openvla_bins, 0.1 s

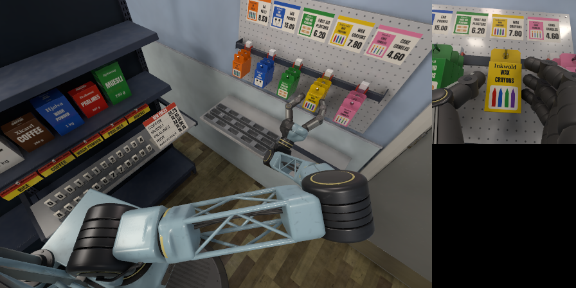R 388 -171 824, 47 -87 -15, 75 49 -45, 62, tips 0 -43 176, 30 41 178, 0 42 178, -30 42 178. Base. Camera 835, -4 -62 -78

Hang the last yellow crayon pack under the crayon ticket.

126 130 127 128 128 128 107 128 127 128 128 130 128 128 129 128 128 129 128 128 128 128
